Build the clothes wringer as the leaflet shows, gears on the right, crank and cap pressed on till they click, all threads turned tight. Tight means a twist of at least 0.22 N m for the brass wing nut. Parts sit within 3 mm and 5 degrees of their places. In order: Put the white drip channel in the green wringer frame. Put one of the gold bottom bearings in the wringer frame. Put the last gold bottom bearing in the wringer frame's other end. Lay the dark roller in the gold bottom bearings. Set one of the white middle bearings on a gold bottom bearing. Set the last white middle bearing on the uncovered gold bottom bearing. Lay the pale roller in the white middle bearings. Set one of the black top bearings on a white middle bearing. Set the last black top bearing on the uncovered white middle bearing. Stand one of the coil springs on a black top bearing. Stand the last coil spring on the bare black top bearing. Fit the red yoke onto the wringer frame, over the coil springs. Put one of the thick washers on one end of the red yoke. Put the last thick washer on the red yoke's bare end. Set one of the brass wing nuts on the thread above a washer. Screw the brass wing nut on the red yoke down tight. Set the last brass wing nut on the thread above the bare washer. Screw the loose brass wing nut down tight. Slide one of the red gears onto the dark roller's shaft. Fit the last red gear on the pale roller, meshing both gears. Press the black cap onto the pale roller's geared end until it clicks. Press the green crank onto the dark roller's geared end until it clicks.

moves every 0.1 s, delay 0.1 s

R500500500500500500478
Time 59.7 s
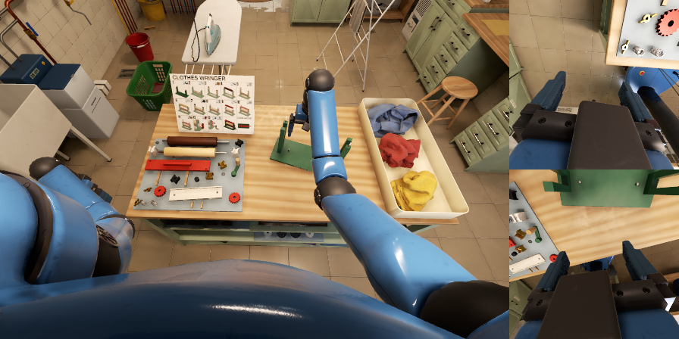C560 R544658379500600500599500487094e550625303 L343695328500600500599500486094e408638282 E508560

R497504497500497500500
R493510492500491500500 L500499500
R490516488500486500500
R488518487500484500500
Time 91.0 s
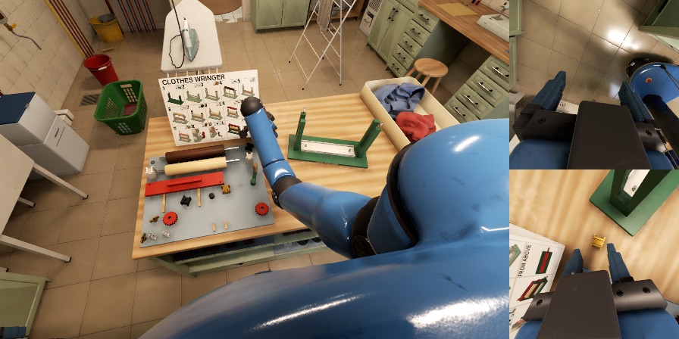C557 R517673410536588529563500423044e523634319 L317696228500600500591500542094e397639224 E475557

R504511501499517503500
R503509501499515502500
R502508500499512502500
R501504500499507501500
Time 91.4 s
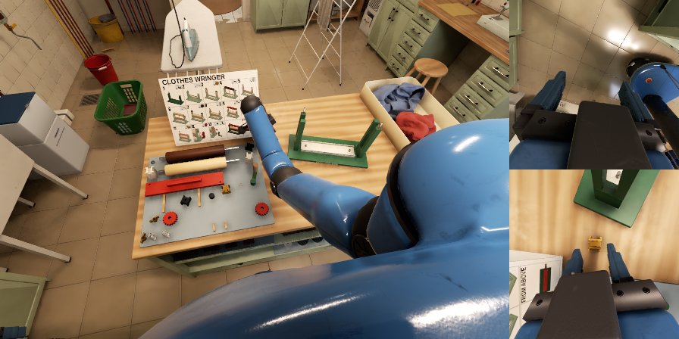C557 R518678410540590518541500409044e522629325 L317696228500600500591500542094e397639224 E475557

hold
hold
hold
hold
hold
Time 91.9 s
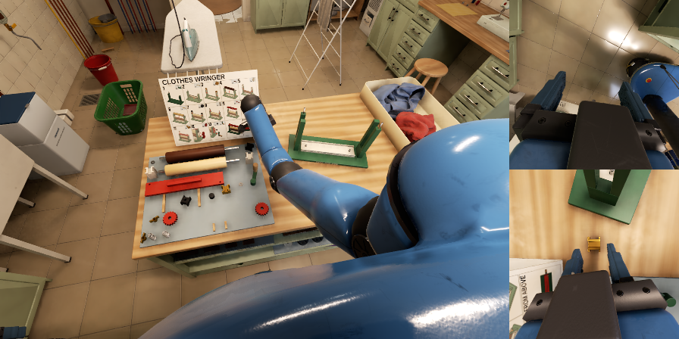C557 R518679411540590515536500407044e522627326 L317696228500600500591500542094e397639224 E475557

R499500500
hold
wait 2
R505510501500505501500
R509520503500509501500
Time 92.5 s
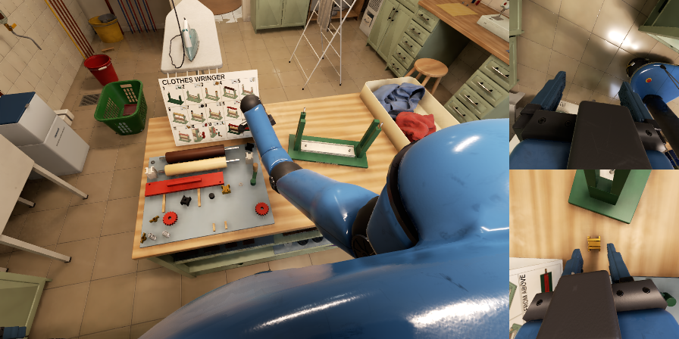C557 R518679411540590515536500407044e522627326 L317696228500600500591500542094e397639224 E475557

R508523504500510500500
R506522504501508500500
R504518502501505500500
R502516500
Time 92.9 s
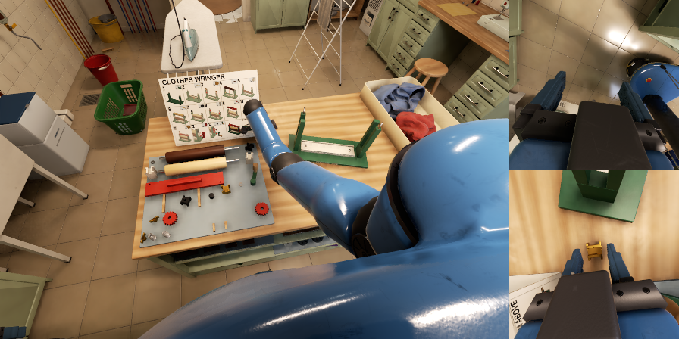C557 R521689412541591510523500403044e522622331 L317696228500600500591500542094e397639224 E475557

R500515500
R500514500
R500508500
hold
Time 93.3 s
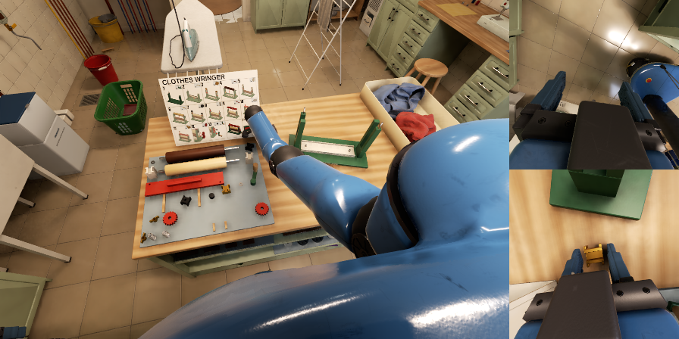C557 R522696412541591509521500402044e521619334 L317696228500600500591500542094e397639224 E475557

R500500500
hold
R500500500500500501476
hold
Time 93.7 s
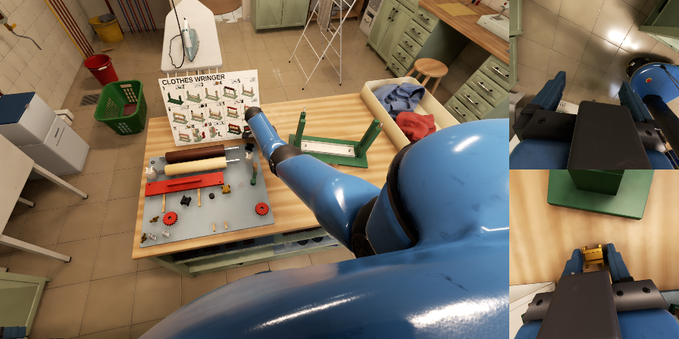C557 R522697412541591509521500402044e521618334 L317696228500600500591500542094e397639224 E475557

R500499500500500500500
hold
R500500499
hold
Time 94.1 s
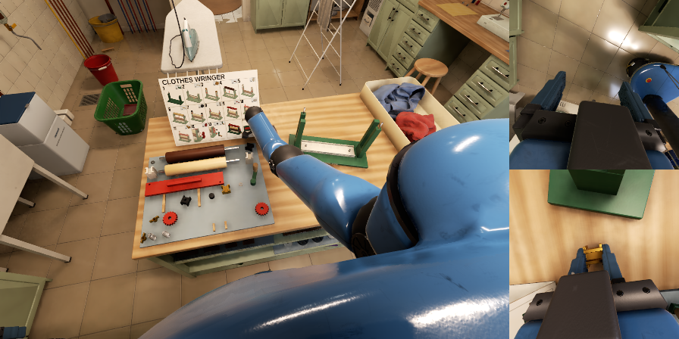C557 R522697412541591509521501402029e521619334 L317696228500600500591500542094e397639224 E475557

hold
hold
R501486500
R502471500501499500500
R506461501503498501500
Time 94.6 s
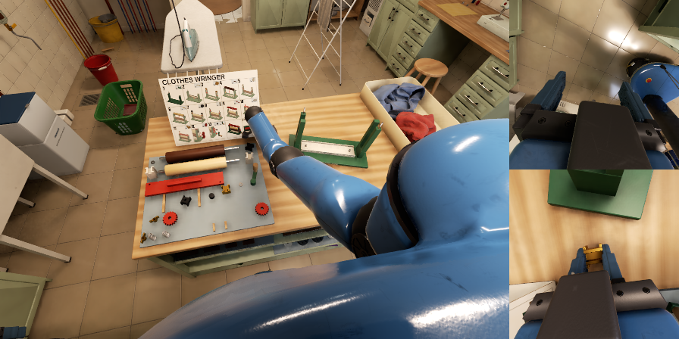C557 R522695412541591509521500402029e522620333 L317696228500600500591500542094e397639224 E475557

R510455500505498501500
R512450500506497501500
R513448500507497501500
R513448500507497501500
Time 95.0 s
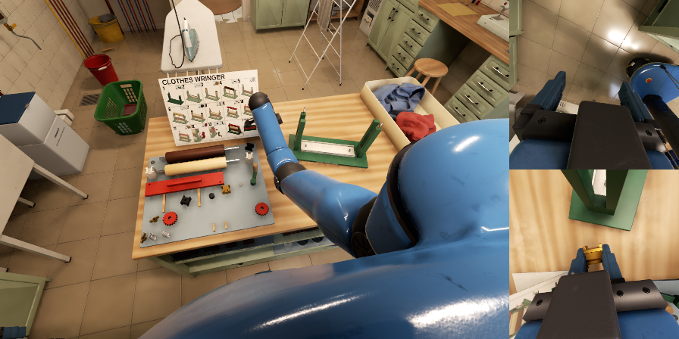C557 R525675412538591517525508404029e526629326 L317696228500600500591500542094e397639224 E475557

R512448501506497501500
R513447501507497502500
R514448501507496502500
R519451499506494501500
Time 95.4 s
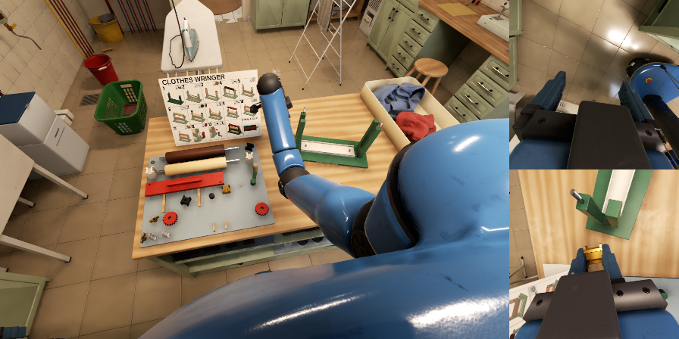C557 R531652412534589529529519406029e529631324 L317696228500600500591500542094e397639224 E475557

R527455498504492500500
R536465497502489500500
R544476496500486499500
R549488495498484498500
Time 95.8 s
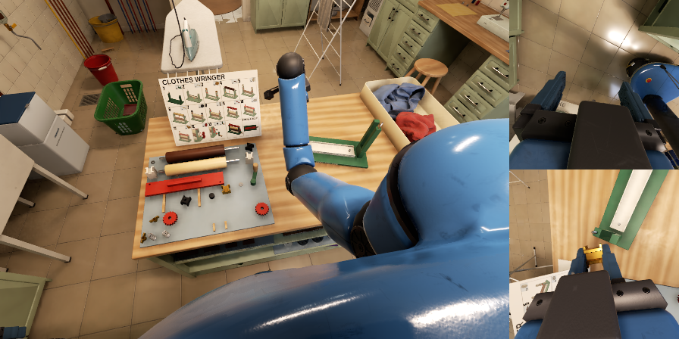C557 R543633412528588539541526412029e535630326 L317696228500600500591500542094e397639224 E475557

R551496494497483498500
R551499493496483497500
R549500493496483497500
R547500493496482497500
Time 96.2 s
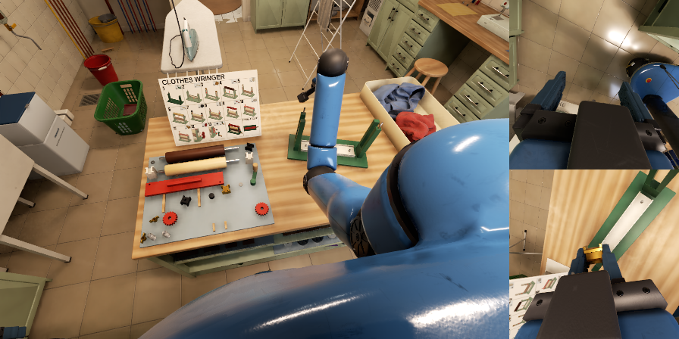C557 R565630409521589542563520425029e548631325 L317696228500600500591500542094e397639224 E475557

R547499494496482496500
R546499494496483496500
R545500493497483497500
R545503493497483496500
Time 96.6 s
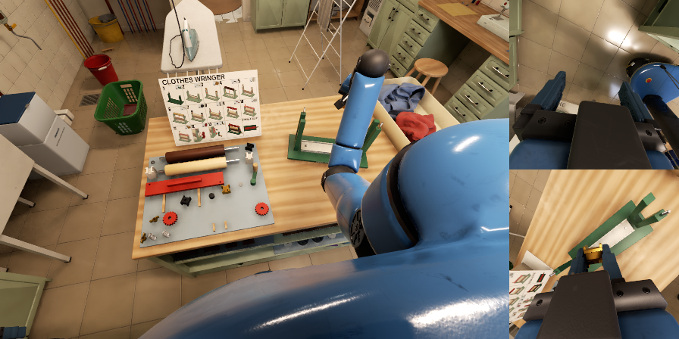C557 R586630407514590541582512444029e560629325 L317696228500600500591500542094e397639224 E475557

R546505494498483496500
R545508494499483495500
R543511493499483495500
R537512495499485495500
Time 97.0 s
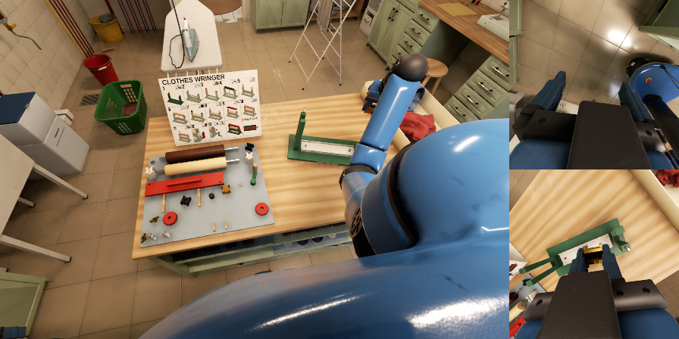C557 R606633404508591541595506468029e572627323 L317696228500600500591500542094e397639224 E475557

R530511496500488496500
R516507497501493498500
R505501499
hold
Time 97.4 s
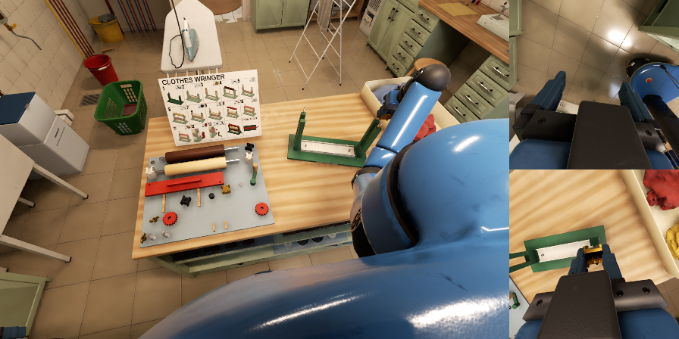C557 R619638402505591542599501486029e578626321 L317696228500600500591500542094e396639224 E475557

hold
hold
R500500499
R500506499499500500500
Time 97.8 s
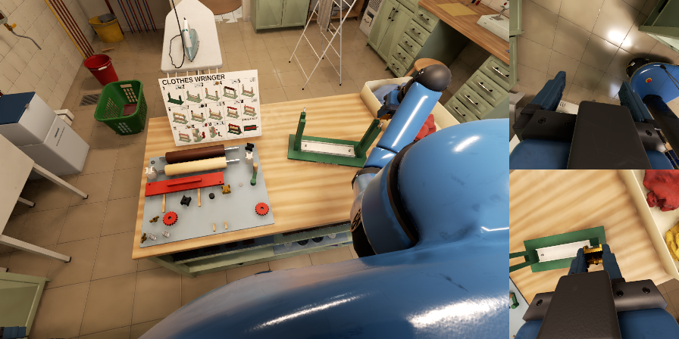C557 R619638402506591542599500486029e579626321 L317696228500600500591500542094e397639224 E475557

R500517499
R499522499
R499518499
R500512499
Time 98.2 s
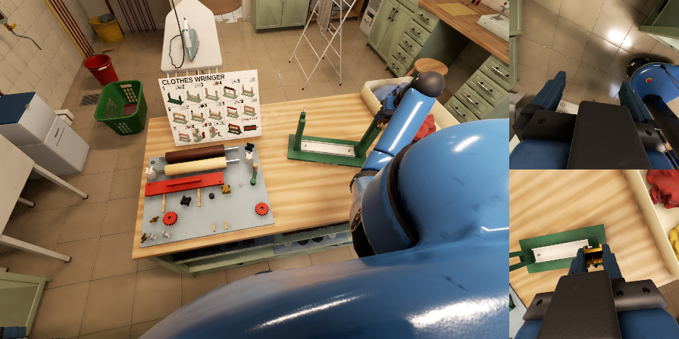C557 R619644402505591541599500486029e577628319 L317696228500600500591500542094e397639224 E475557

R500508500
R500505500
R500503499499500500500
hold
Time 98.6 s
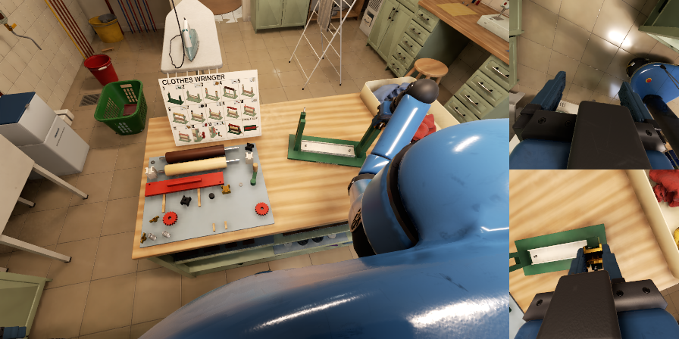C557 R619648402506591541599500486029e576629318 L317696228500600500591500542094e397639224 E475557

hold
hold
hold
R500504499500500500509
R500510499
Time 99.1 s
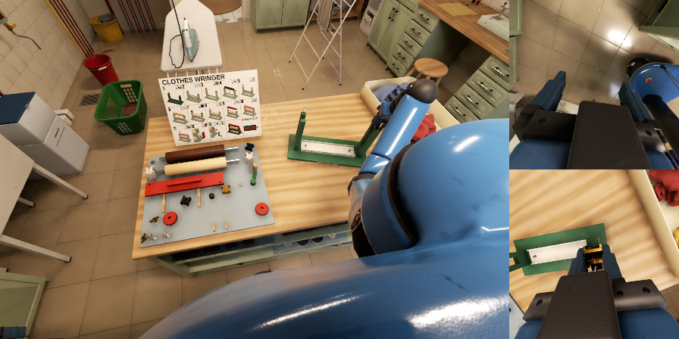C557 R619649402506591541599500486029e576629318 L317696228500600500591500542094e397639224 E475557

R500512499
R500512499
R500511499
R500511499
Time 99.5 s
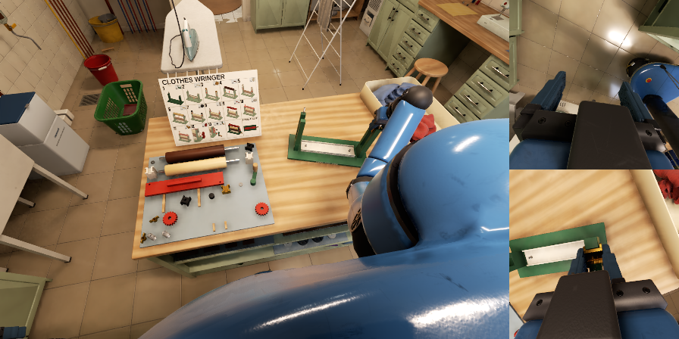C557 R619655402506591541599500486029e575631316 L317696228500600500591500542094e397639224 E475557

R500511499
R500511499501500500500
R500507499506500499500
R500502500511500498500
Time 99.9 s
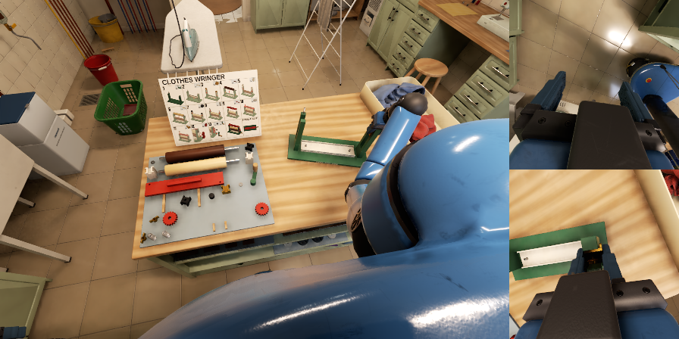C557 R619660402506590542599500486029e574632315 L317696228500600500591500542094e397639224 E475557

R500500500515500498500
R500499501517500497500
R500499501517500497500
R500500501517500498500
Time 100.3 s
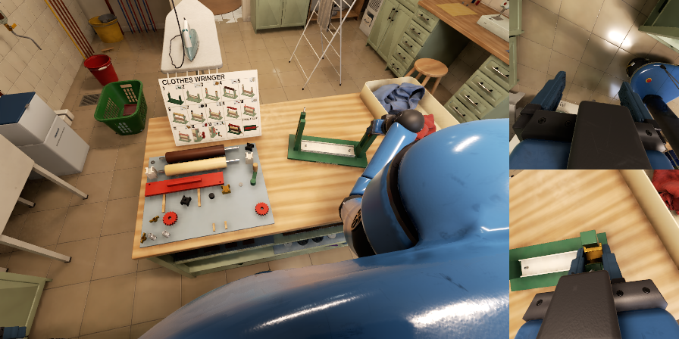C557 R619660403509578562599500486029e571639306 L317696228500600500591500542094e397639224 E475557

R501505501514500498500
R500511500510500498500
R500518500
R500525500
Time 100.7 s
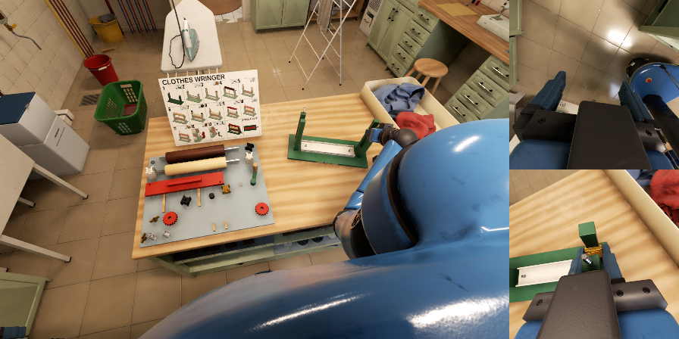C557 R619664403511565575599500486029e566644298 L317696228500600500591500542094e397639224 E475557

R500526500
R500526500
R500523500
R500519500
